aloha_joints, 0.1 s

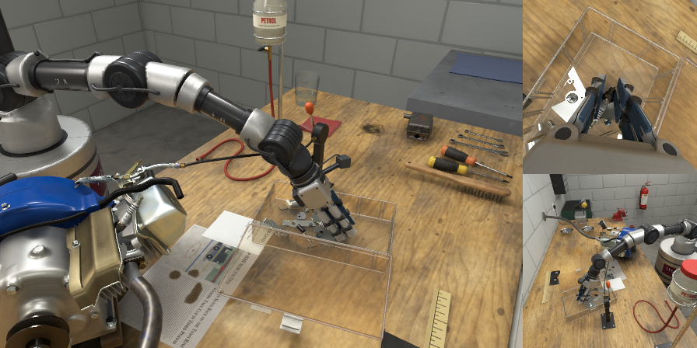R joints 30 77 37 15 34 155, 748 -368 36, 54 -14 -83, -26 -97 0, 23. Torso joints 100. Camera 438 -1006 637, 16 82 -55, 98 -19 -1
[0.519, 1.345, 0.640, 0.259, 0.593, 2.712, 0.19, 0.100]

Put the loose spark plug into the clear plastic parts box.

[0.519, 1.346, 0.638, 0.259, 0.595, 2.713, 0.00, 0.100]
